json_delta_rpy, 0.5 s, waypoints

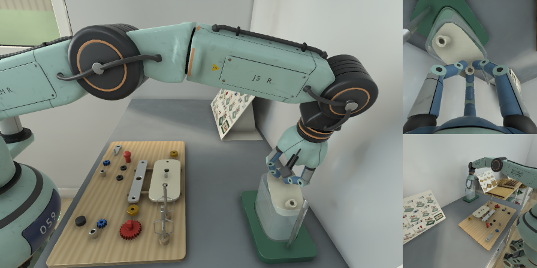R 687 -30 163, 1 32 -95, -29 91 30, 13, tips 0 -14 147, 12 7 146, -13 8 146. Base. Camera 442 -410 492, 9 86 -49, 100 -8 4

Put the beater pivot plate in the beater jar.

{"arm": {"position": {"x": 0.2, "y": 0.0, "z": -12.9}, "rotation": {"roll": 0.0, "pitch": -0.1, "yaw": 0.0}, "grip": 0.00, "thumb": {"thumb_x": 0.0, "thumb_y": 9.4, "thumb_z": -4.3}, "index": {"index_x": -10.3, "index_y": -6.2, "index_z": -5.4}, "middle": {"middle_x": 10.2, "middle_y": -6.8, "middle_z": -6.0}}, "base": {"forward": -0.3, "left": 0.0, "turn_left": 0.0}}
